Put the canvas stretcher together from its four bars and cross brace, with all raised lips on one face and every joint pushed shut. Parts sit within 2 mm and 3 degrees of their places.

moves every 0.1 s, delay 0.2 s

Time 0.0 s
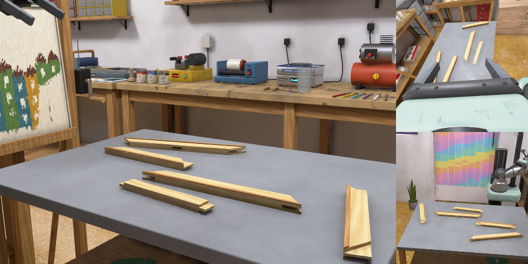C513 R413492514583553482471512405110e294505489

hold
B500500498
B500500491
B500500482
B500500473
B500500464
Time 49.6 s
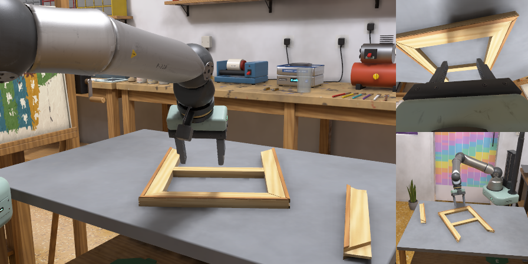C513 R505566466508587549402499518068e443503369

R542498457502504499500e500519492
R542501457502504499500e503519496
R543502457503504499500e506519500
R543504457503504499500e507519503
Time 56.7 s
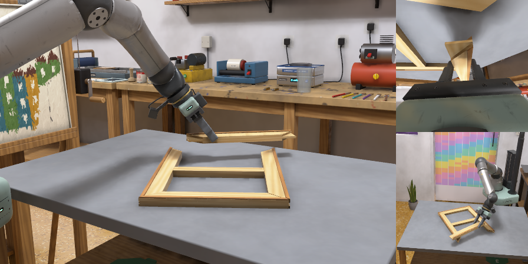C513 R506572548560580505492500600040e446490466

R480508542500510500500e484533544
R486506529500507499500
R492503517500504499500
R498500506
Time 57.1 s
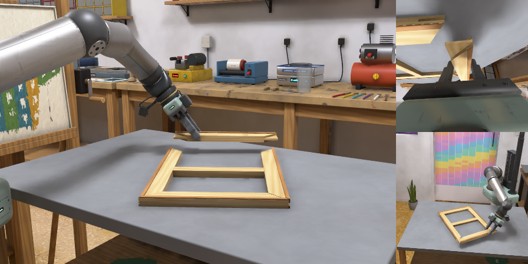C513 R498576566560580495508500600040e439503486

R500501501
hold
hold
hold
R500501500
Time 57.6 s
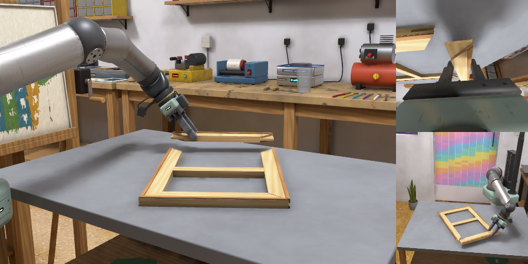C513 R497576568560580494509500600040e438504488

R500504499
R500511496
R500516494
R500516495
R499513496
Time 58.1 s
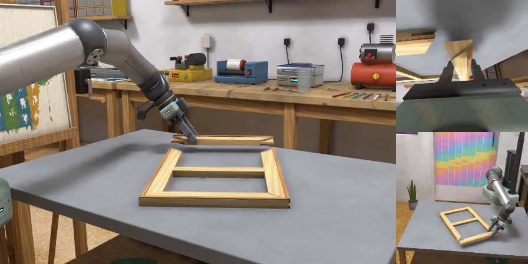C513 R497580567560580494509500600040e438505487

R499508495
R499503495
R499501491
R499501487
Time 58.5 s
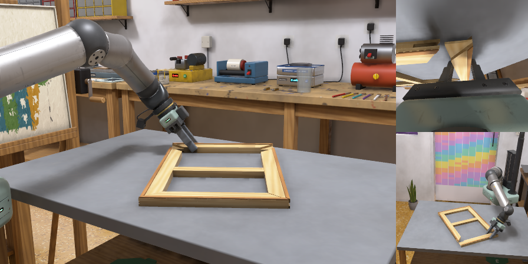C513 R497584565560580494509500600040e439505486

R499501484
R499501484e507491487
R499501484
R498501486
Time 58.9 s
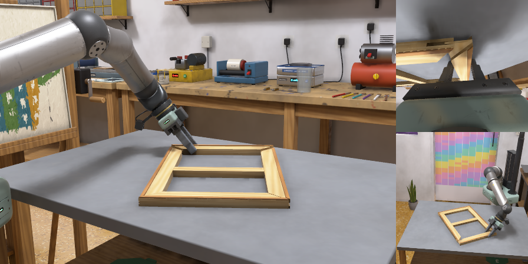C513 R496584558560580494509500600040e441500481

R498501491
R500501495
hold
hold
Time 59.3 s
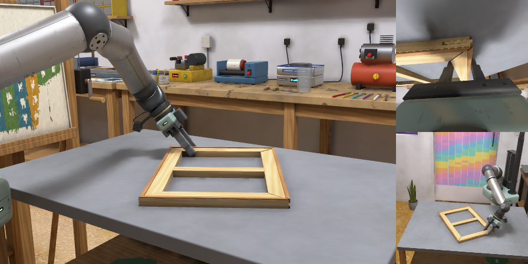C513 R496584554560580495509500600040e443497478

hold
R500501500500501500500
hold
R500501498
R500501496
R500501496
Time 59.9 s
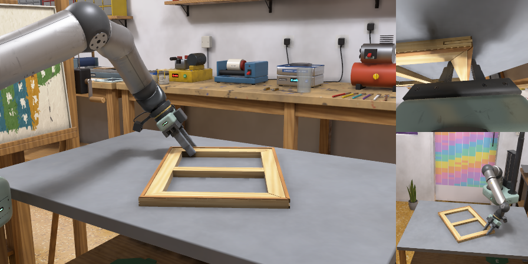C513 R496584554560580494510500600040e443497478

R500501497
hold
R500501498
hold
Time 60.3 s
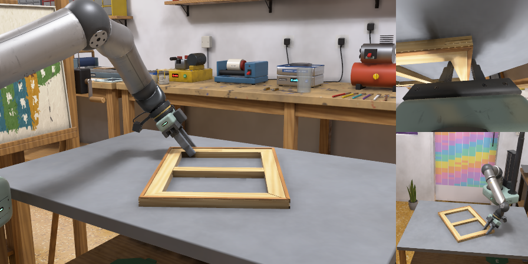C513 R495584553560580494509500600040e443496477

hold
hold
R501501499500501500500
hold
R500501499
R500501498
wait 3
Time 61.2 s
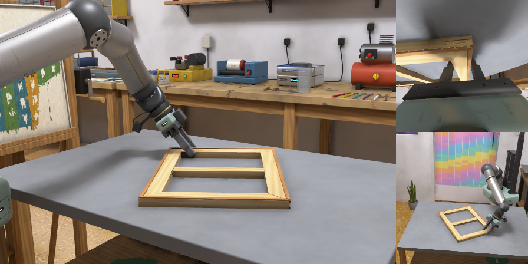C513 R495584552560580494510500600040e443496477

R500500500500500500500
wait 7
R500500500500500500522
hold
hold
hold
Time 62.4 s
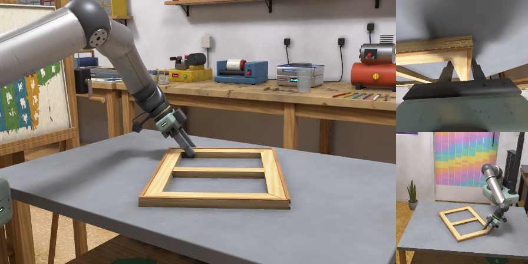C513 R495584552560580494510500600062e443496477

hold
R498498500
R496495499500501500500
R491488500
R486481501
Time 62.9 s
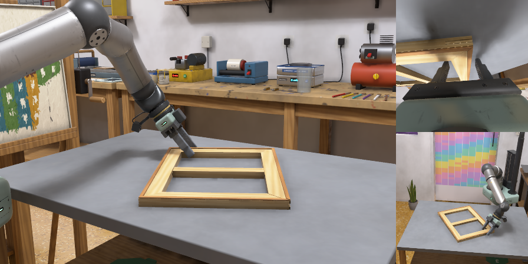C513 R494583552560580494510500599062e442495477

R483477500
R482475496500500501540
R482473490500500501540
R481470484500500500540e492473482
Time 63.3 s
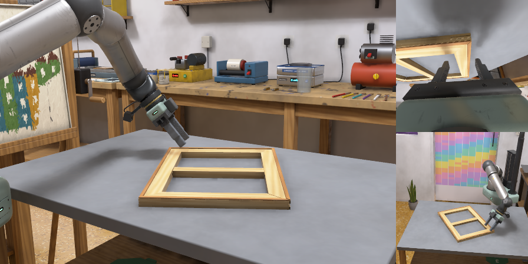C513 R487573552560580494510500599070e439487475

R480468480e491470478
R480467478e488469477
R482469480
R485475484
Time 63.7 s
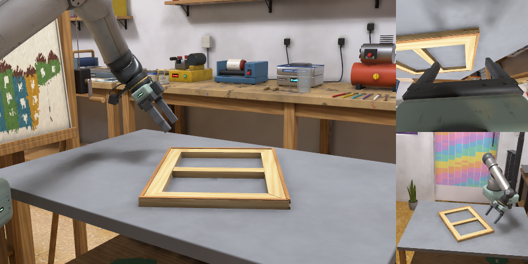C513 R479559543560580494510499599110e434474465

R491485490
R496493495
R498498498
hold
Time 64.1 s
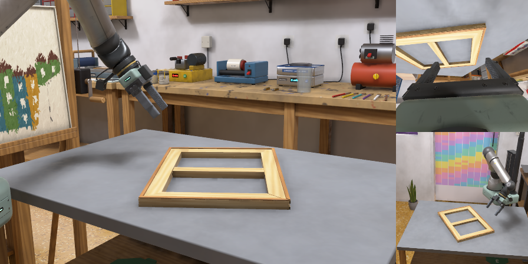C513 R474552538560580494510500599110e430467460

hold
R501500500500500500460
R503500498500499500460
R506500495500496500470
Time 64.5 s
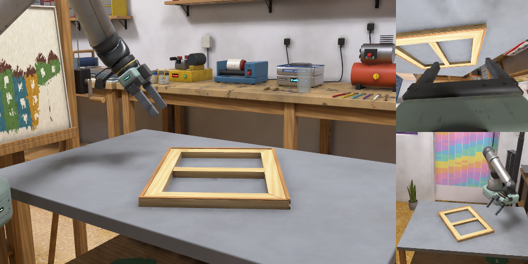C513 R474552538560580494510500599099e430467460

R515500486500490501500
R525501477500483502500
R534502469500478503500e510492453
R538503465500475503500e513496447
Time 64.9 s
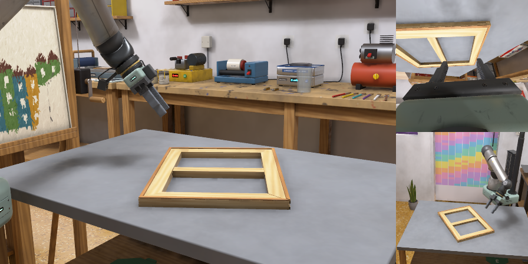C513 R481552532559581503495500600069e431464451

R539505463499474503500e513502446
R538507463499473504500e516510447
R538508463499473503500e521519445
R539509461499474502500e525531443
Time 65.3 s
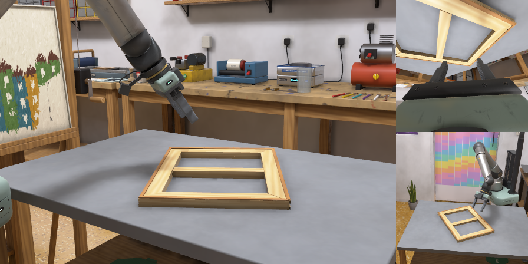C513 R497554516549584523457500590069e438465427

R539512462498473503500
R539513462497473503500
R538514461497473502500
R537516461498473501500e521559466
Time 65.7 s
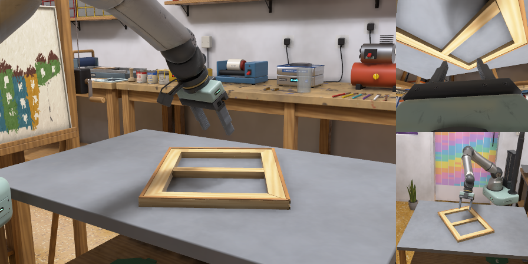C513 R515559499533587538425500566069e449482404

R538518460498473501500e519558478
R537519461497474501500e517551493
R532518466497476500500
R526516472497480500500
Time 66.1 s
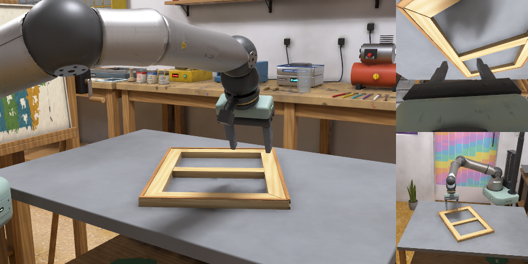C513 R532566481513589544405499530069e458507394

R517510482498488499500
R508505491499494499500
R503502497
R501501500
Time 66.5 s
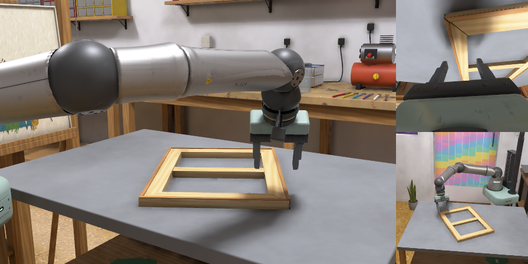C513 R540571472504590544400500510069e461516397

hold
hold
R500501501
R500504503
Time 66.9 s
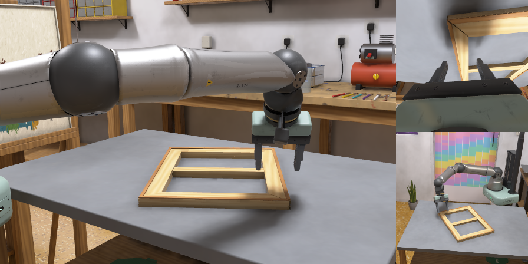C513 R540571472504590544400500510069e461516398

R500510508
R499515512
R498518515
R498520516
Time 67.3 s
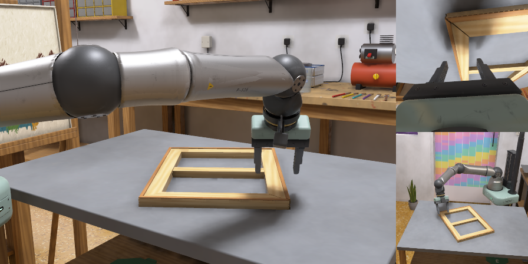C513 R540575475504590544400500510069e462518399

R499520515e504512509
R499516512e503513506
R499509508e502507504
R499504503
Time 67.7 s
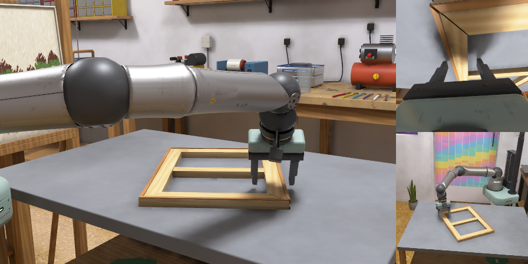C513 R539584482504590544400500510069e464523403

R498501501
R497500500
R497500500
R497500500
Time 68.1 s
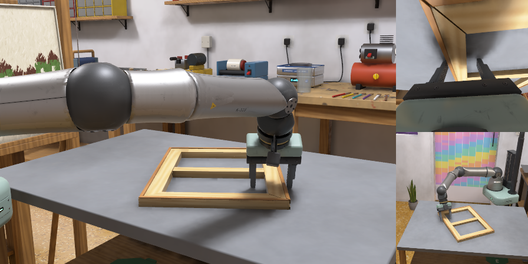C513 R538585483504590544400500510069e464523403

R497500501
hold
hold
hold
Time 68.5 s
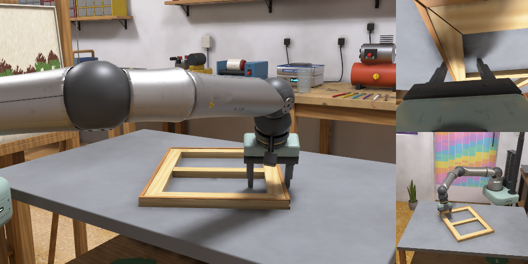C513 R537585483504590544400500510069e464522402

hold
R499500500
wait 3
R502500500
R504500500
R505500500
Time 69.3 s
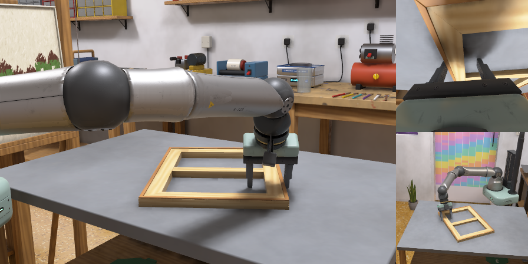C513 R537585483504590544400500510069e464522402

R505499498
R503494496
R500488494
R499481491
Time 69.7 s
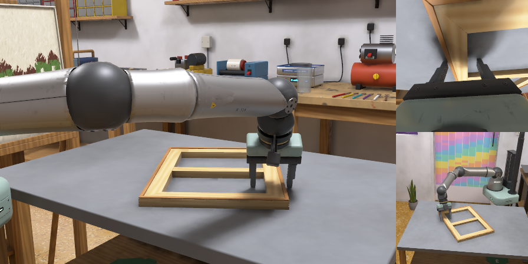C513 R539584483504590544400500510069e464522403

R497477489
R492475490
R486476491500500500540
R478476493500500500540e489483478
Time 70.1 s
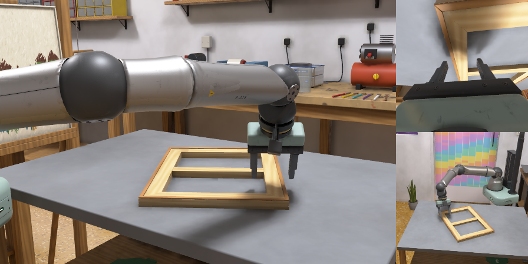C513 R538575479504590544400500510069e462516399

R470475494500499500524e488483476
R465474495
R464473495500500501500
R463473495
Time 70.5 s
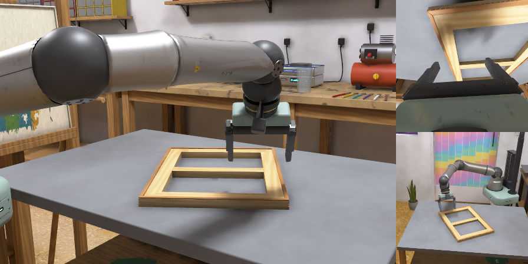C513 R527564476505590544400501509110e456507388

R464473495
R468477495e482482483
R474481496e486487487
R483488498
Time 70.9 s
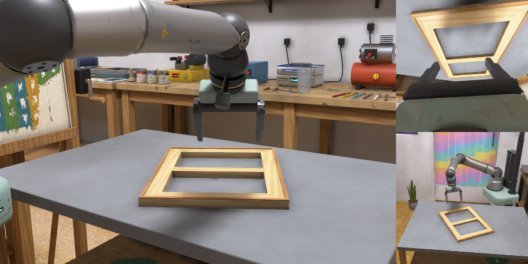C513 R511552473505590544400500510110e447497379

R492494500
R497498500
hold
R500500500
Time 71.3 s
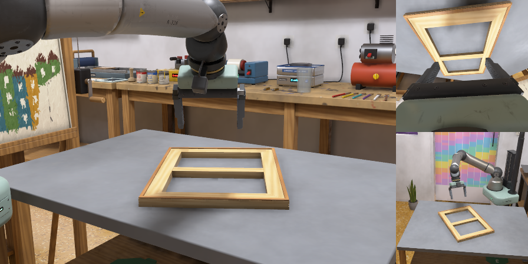C513 R505548472504590544400500510110e444494377

hold
hold
hold
hold
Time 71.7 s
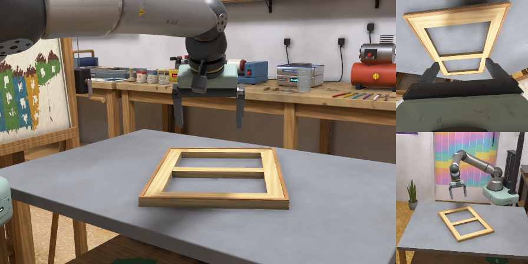C513 R504548472504590544400500509110e444494377

hold
hold
hold
hold
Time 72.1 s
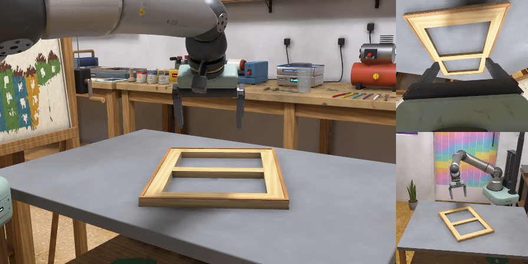C513 R505548472504590544400500509110e444494377

hold
hold
hold
hold
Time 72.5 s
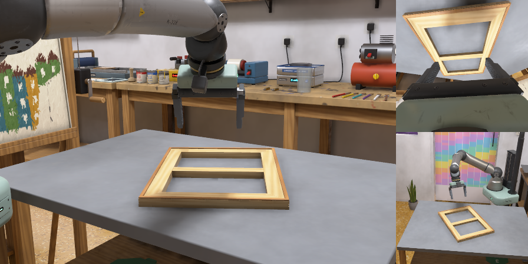C513 R505548472504590544400500509110e444494377

done
